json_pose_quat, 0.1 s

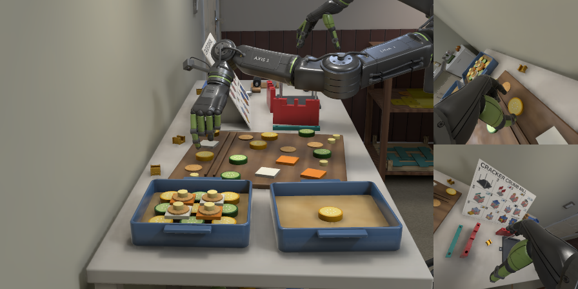R 421 71 1117, 0 0 -100, 100 0 0, 96, tips 15 -12 123, 21 106 124, 4 106 125, -13 107 122, -28 104 102. L 546 569 944, 0 0 -100, 2 -100 0, 33, tips 15 -14 124, 15 -80 125, 6 -44 74, -10 -41 66, -21 -39 60. Base. Camera -110 1729 1367, 45 -84 -31, -88 -47 -2
{"right": {"position": [0.421, 0.071, 1.117], "rotation": [0.000, 0.707, 0.707, -0.001], "gripper": 0.096, "thumb": [0.015, -0.012, 0.123], "index": [0.021, 0.106, 0.124], "middle": [0.004, 0.106, 0.125], "ring": [-0.013, 0.107, 0.122], "little": [-0.028, 0.104, 0.102]}, "left": {"position": [0.546, 0.569, 0.944], "rotation": [0.001, -1.000, -0.012, -0.001], "gripper": 0.033, "thumb": [0.015, -0.014, 0.124], "index": [0.015, -0.080, 0.125], "middle": [0.006, -0.044, 0.074], "ring": [-0.010, -0.041, 0.066], "little": [-0.021, -0.039, 0.060]}, "base": [0.000, 0.000, 0.000]}

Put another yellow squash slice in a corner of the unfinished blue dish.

{"right": {"position": [0.421, 0.070, 1.117], "rotation": [0.000, 0.707, 0.707, 0.000]}, "left": {"position": [0.546, 0.569, 0.941], "little": [-0.021, -0.039, 0.059]}}
